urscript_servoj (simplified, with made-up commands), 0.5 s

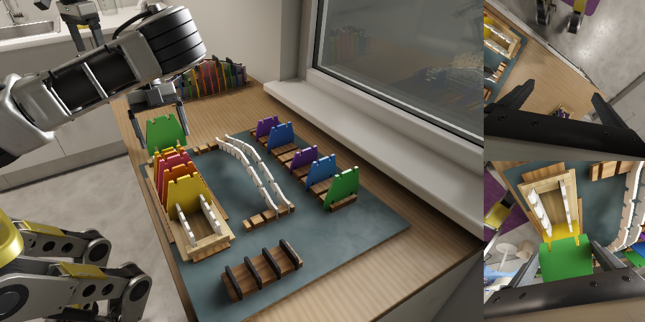R joints 111 35 -114 114 -75 102 8, 346 -211 143, -20 -44 -87, 91 -42 0, 96. L joints 120 32 -93 101 -62 98 -110, 390 104 294, 0 0 -100, 0 100 0, 110. Torso joints 349. Base. Camera 1 -747 528, 60 51 -61, 62 -79 -5
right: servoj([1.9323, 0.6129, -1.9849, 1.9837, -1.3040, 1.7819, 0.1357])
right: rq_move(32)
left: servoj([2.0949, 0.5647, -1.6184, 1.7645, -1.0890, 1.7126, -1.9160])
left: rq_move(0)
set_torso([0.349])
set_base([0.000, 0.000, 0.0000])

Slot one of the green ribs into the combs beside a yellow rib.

right: servoj([1.8723, 0.5745, -2.0308, 1.9779, -1.3449, 1.7240, 0.1739])
right: rq_move(55)
left: servoj([2.0940, 0.5657, -1.6186, 1.7661, -1.0897, 1.7110, -1.9158])
set_base([0.000, 0.000, -0.0001])
